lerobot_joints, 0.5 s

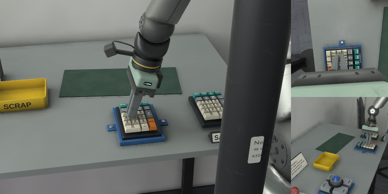R joints -5 36 13 113 15 29 -88, 493 187 54, 0 26 -96, 100 1 0, 5. Torso joints 515. Camera -424 318 647, 84 -15 -51, -18 -98 0
{"j1.pos": -5.0, "j2.pos": 35.6, "j3.pos": 13.3, "j4.pos": 113.0, "j5.pos": 14.6, "j6.pos": 28.7, "j7.pos": -87.6, "grip.pos": 4, "t1.pos": 514.5}

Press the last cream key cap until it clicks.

{"j1.pos": -5.0, "j2.pos": 36.4, "j3.pos": 13.4, "j4.pos": 113.0, "j5.pos": 14.5, "j6.pos": 28.1, "j7.pos": -87.8, "grip.pos": 0, "t1.pos": 514.5}
